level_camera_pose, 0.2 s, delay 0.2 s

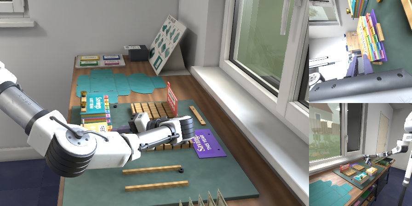R -111 527 951, -90 29 34, 33 94 6, 16. Base. Camera 627, 1 40 92, 100 -2 0
R472632488410529534533594506016 B500500500

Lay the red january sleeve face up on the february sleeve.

R476624491423552537559580511016
